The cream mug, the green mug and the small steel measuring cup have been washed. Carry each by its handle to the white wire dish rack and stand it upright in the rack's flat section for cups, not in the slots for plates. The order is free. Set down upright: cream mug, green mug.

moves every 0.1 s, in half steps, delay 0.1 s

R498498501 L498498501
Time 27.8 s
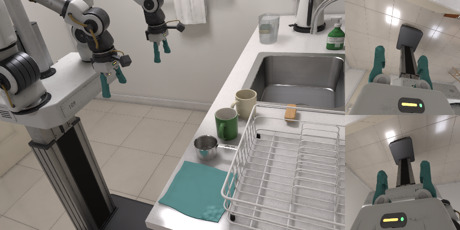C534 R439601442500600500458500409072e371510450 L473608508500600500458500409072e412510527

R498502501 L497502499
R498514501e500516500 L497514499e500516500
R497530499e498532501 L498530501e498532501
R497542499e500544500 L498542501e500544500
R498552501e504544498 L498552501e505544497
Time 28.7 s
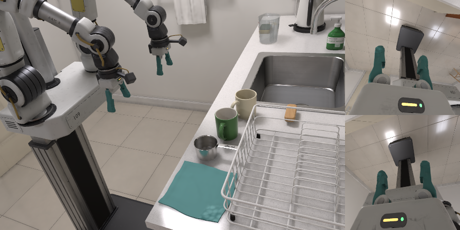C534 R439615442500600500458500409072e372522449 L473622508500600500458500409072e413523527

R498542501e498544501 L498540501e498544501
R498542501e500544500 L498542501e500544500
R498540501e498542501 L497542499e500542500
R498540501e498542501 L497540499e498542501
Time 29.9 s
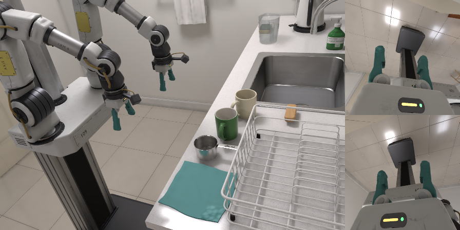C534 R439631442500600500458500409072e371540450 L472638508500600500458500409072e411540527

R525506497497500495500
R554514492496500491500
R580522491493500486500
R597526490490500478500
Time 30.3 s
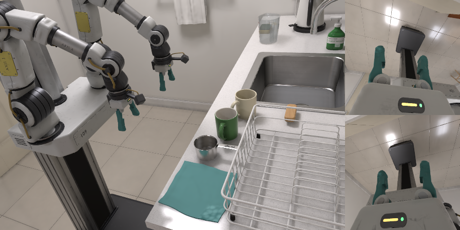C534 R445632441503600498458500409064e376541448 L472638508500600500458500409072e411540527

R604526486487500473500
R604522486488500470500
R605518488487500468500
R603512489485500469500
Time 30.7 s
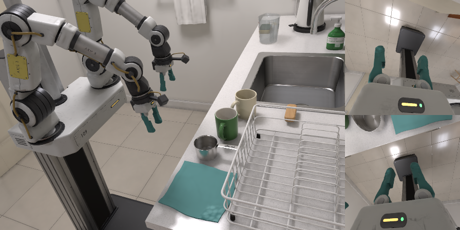C534 R466638439518598491458500409034e390544443 L473638508500600500458500409072e411540527

R606504490485500469500
R606500490487502468500
R607502492487502468500
R603508493487500473500
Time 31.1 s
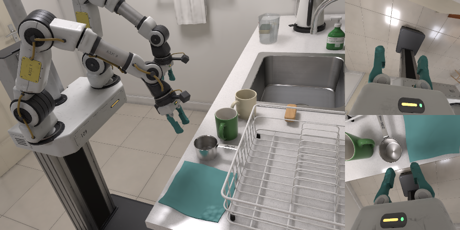C534 R488640436537591482457500410034e403550442 L472638508500600500458500409072e411540527

R590520495489500476500
R572528497491500482500
R546530498494500487500
R526526499
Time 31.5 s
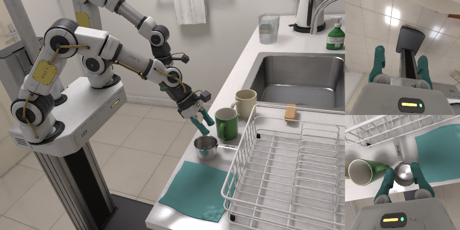C534 R507644435550583476457500410034e415559446 L473638508500600500458500409072e411540527

R510514498499498494500
hold
R497498499499500498500
hold
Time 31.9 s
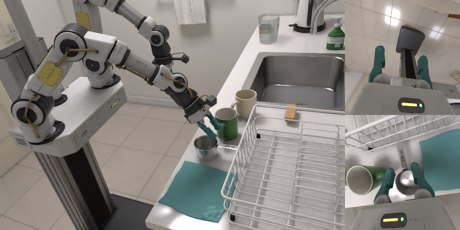C534 R511648435553581475458500409034e418562448 L473638508500600500458500409072e411540527

hold
R503516496
R509532496
R511540495
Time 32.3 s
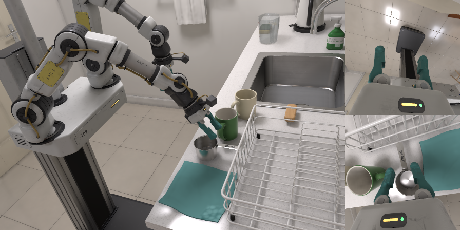C534 R511649435553581475457500410034e418563448 L472638508500600500458500409072e411540527

R511538495
R506532495
R505526496
R503518496
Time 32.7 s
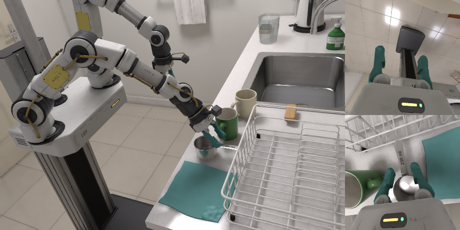C534 R514658434553581475457500410034e423568449 L473638508500600500458500409072e411540527

R503514496
hold
hold
hold
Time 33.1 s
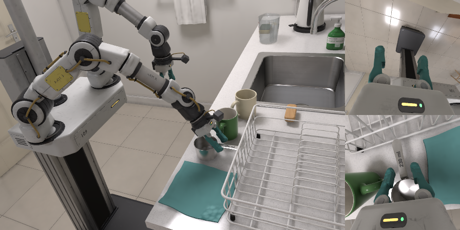C534 R515661433553581475457500410034e425571449 L473638508500600500458500409072e411540527

R498498501500500500466
R498500501
hold
hold
hold
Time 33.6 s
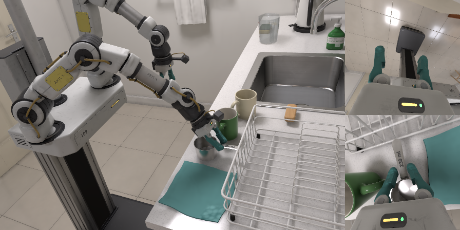C534 R515661433553581475457500410017e425571449 L473638508500600500458500409072e411540527

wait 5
R495496498
hold
R496496500
hold
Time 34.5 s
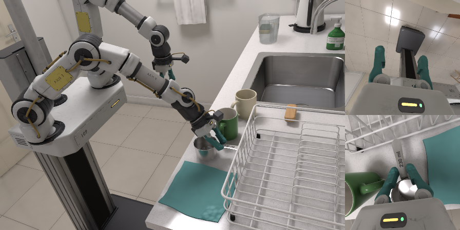C534 R515661433553581475457500410016e425571449 L473638508500600500458500409072e411540527

hold
R496482500
R493462499503498501500
R482438495
R473424489500500500500
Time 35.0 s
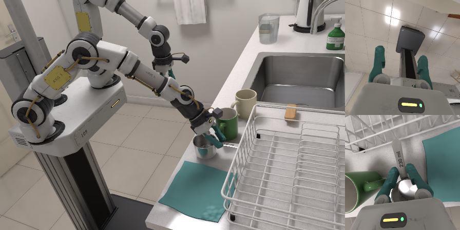C534 R514657433553581475458500409016e423568448 L473638508500600500458500409072e411540527

R470430483
R474444482
R484468485
R495488494
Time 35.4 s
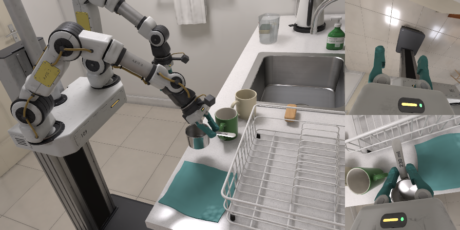C534 R509644430553581475458500409016e415559445 L472638508500600500458500409072e411540527

R500496500
L498498501
hold
R497486488
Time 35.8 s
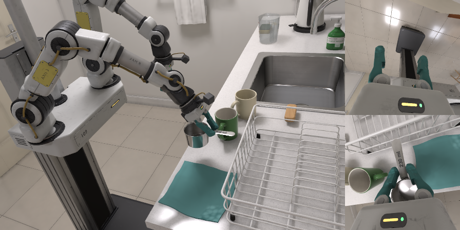C534 R509643430553581475457500409016e414559444 L473638508500600500458500409072e411540527

R497466470499498498500
R505448449499496498500
R519440432498496496500
R535438419495494494500
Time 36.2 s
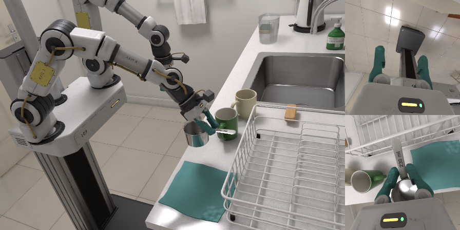C534 R509637424554581475459500409016e412557441 L473638508500600500458500409072e411540527

R542442416493492490500
R547446416493490490500
R549446417491490491500
R551448416490490489500
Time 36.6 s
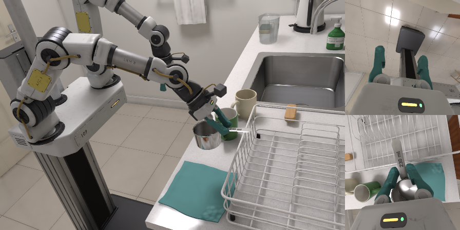C534 R518625407559577475464498407016e413560431 L473638508500600500458500409072e411540527

R553450415492490488500
R551462416492490488500
R547478418493492490500
R542504425493492490500
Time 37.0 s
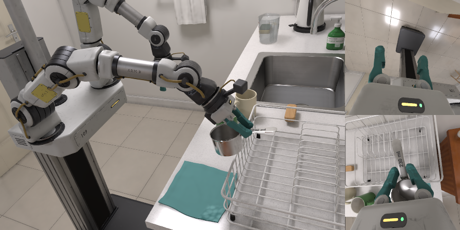C534 R529615390565572476470495405016e419572422 L472638508500600500458500409072e411540527

R528544434494494492500
R517578448495496494500
R508594465496498495500
R500594482
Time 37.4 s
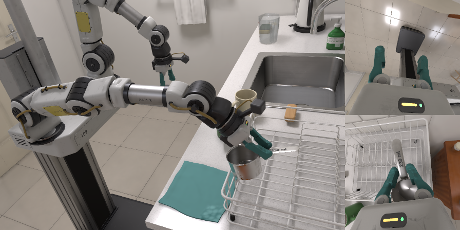C534 R536623375570568477475493404016e427593418 L473638508500600500458500409072e411540527

R497584493
R495568498
R495554503
R495542503
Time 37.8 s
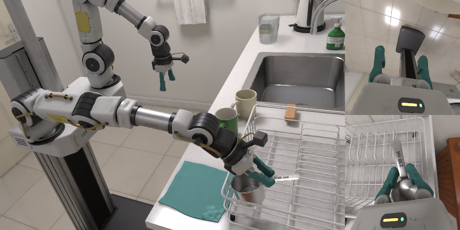C534 R536640372571567476475492404016e427601416 L472638508500600500458500409072e411540527

R495532503
R496524502
R497516504
R497512504500500500514
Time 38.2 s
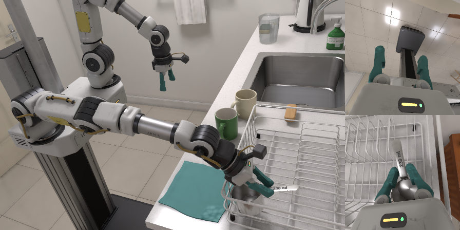C534 R536648372571567476475492404016e427605416 L472638508500600500458500409072e411540527

hold
hold
R495498503
hold
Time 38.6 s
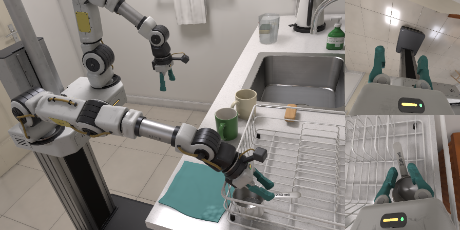C534 R536650372571567476475492404030e428607416 L473638508500600500458500409072e411540527

hold
hold
hold
hold
R489482505
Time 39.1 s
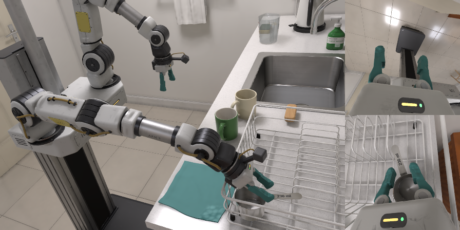C534 R536650372571567476475492404030e428606416 L473638508500600500458500409072e411540527

R478466510499500498491
R466448521
R458442533
R452442554
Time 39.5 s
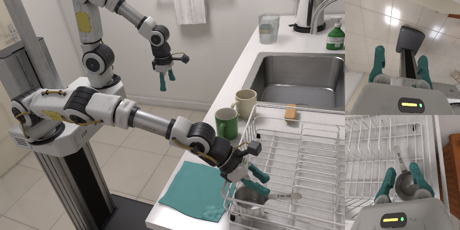C534 R533645374571566476475492404030e424592413 L473638508500600500458500409072e411540527

R451448574
R453460588502502504500
R457472596504504505500
R460488598506508504500
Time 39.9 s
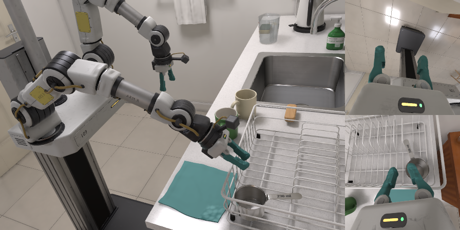C534 R523634387571566475474492404021e417569421 L472638508500600500458500409072e411540527

R463500599506510504500
R464510601507510506500
R466514600507512506500
R466514602507512506500e490484582
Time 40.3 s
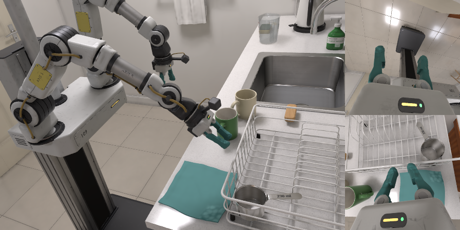C534 R515634407568569474469496405021e414559439 L473638508500600500458500409072e411540527

R465512603507510506500
R464512601506510504500
R465514603504508505500
R472522600
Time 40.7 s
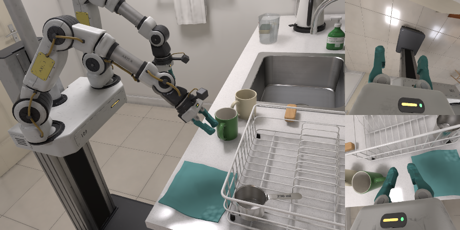C534 R508637428564572473462500408021e410556455 L473638508500600500458500409072e411540527

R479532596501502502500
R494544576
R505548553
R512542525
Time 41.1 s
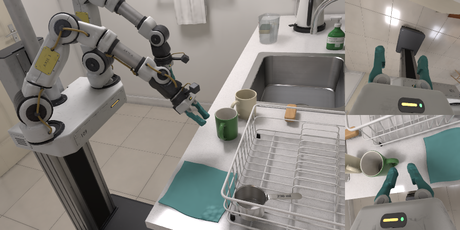C534 R504643447562573472459500409021e409559470 L472638508500600500458500409072e411540527

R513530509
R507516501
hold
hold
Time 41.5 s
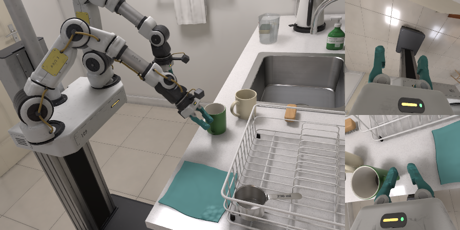C534 R507650450562573472459500409021e413564474 L473638508500600500458500409072e411540527

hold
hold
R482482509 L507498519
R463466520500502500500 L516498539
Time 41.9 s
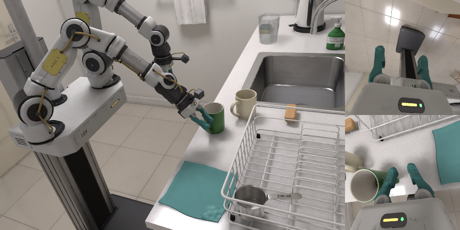C534 R507650450562573472460500409021e413564474 L473638508500600500458500409072e411540527

R446462536502504504500 L517498545
R440470551503508507500 L513498538
R457498549503508507500 L508498521
R480524538503508507500
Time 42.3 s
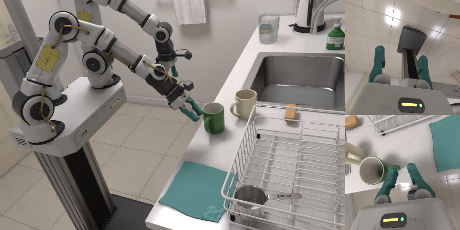C534 R497644457560575472457500410021e404558477 L476638516500600500458500409072e413541528

R499534521 L500498500
R506526504502502504500
R504514498 L497498499
hold
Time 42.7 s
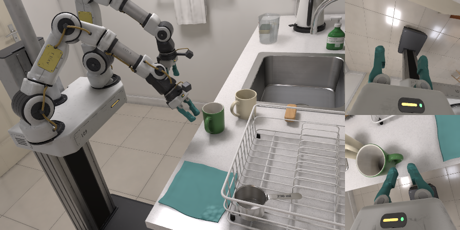C534 R496650462556577471454500411021e405561480 L477638517500600500458500409072e413541528

hold
hold
hold
hold
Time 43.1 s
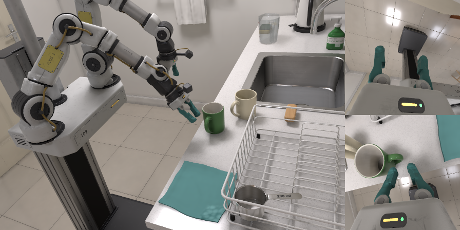C534 R496650462556578471454500411021e406561479 L477638517500600500458500409072e413541528

hold
R497498499 L495496498
hold
hold
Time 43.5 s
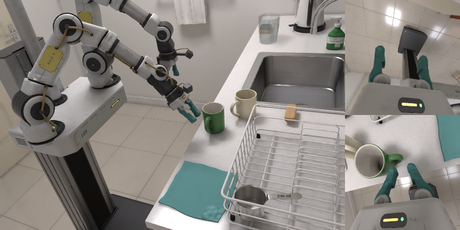C534 R496650462556578471454500411021e406561479 L477638517500600500458500409072e413541528

hold
R509512496500502500500
R520526491
R524532486
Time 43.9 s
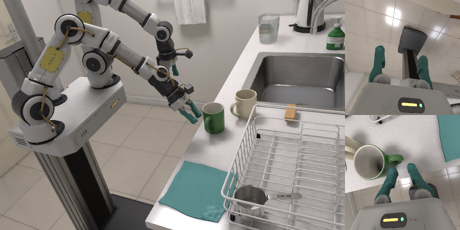C534 R498652462555578470453500412021e407562480 L477638517500600500458500409072e413541528

R523532487502500499500
R517528490 L496498497
R513520490
R509514491
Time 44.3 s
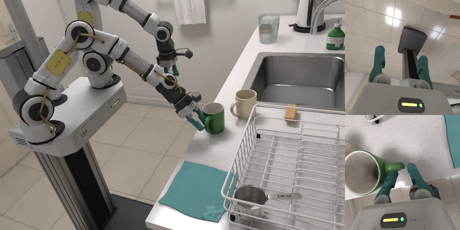C534 R503659459555578471453500412021e413568479 L477638517500600500458500409072e413541528

R508510494
R503506496
hold
hold
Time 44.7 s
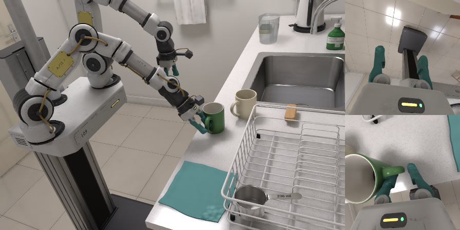C534 R504661458555578471453500412021e415570479 L477638517500600500458500409072e413541528

R497498499500500500479
hold
hold
hold
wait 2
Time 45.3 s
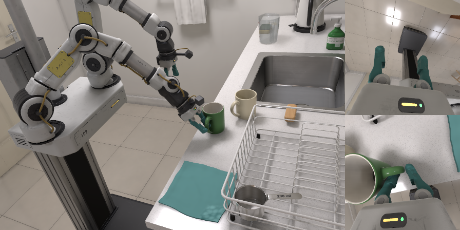C534 R504661458555578471453500412009e415570479 L477638517500600500458500409072e413541528

hold
hold
R498480496499500498500
R499460494
R503440488
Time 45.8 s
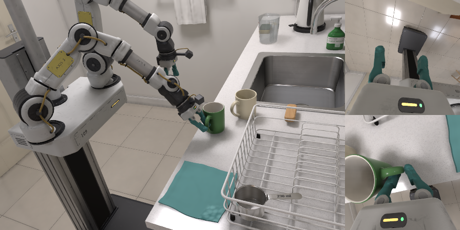C534 R505659458556578471453500412009e415570479 L477638517500600500458500409072e413541528

R508430481
R511430477
R509442478
R505464487
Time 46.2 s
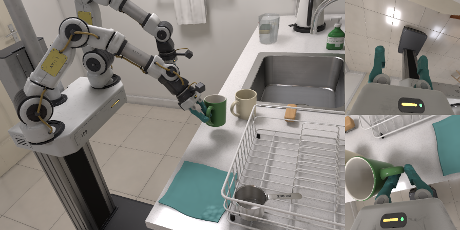C534 R507646454556578470453500412009e412563473 L477638517500600500458500409072e413541528

hold
hold
R497496499
R497496499
